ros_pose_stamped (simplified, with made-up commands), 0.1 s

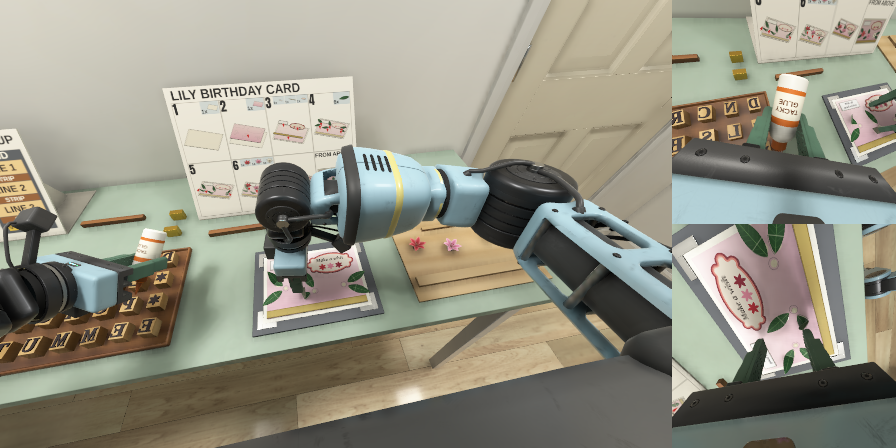R 459 14 40, 3 2 -100, -99 14 -3, 51. L 487 261 109, 67 -33 -66, -43 -90 1, 33. Base. Head -10 49. Camera 199 -14 478, 64 -12 -76, -18 -98 0
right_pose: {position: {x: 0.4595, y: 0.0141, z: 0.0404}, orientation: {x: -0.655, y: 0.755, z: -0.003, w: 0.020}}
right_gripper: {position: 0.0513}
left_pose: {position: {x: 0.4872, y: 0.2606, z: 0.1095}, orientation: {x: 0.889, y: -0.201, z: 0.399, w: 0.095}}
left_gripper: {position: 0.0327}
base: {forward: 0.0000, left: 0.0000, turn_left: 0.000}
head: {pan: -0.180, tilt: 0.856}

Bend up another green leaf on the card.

right_pose: {position: {x: 0.4579, y: 0.0164, z: 0.0494}, orientation: {x: -0.665, y: 0.747, z: -0.003, w: 0.020}}
right_gripper: {position: 0.0483}
left_pose: {position: {x: 0.4872, y: 0.2605, z: 0.1097}, orientation: {x: 0.889, y: -0.201, z: 0.400, w: 0.095}}
left_gripper: {position: 0.0234}
base: {forward: 0.0001, left: -0.0001, turn_left: 0.000}
head: {pan: -0.178, tilt: 0.857}
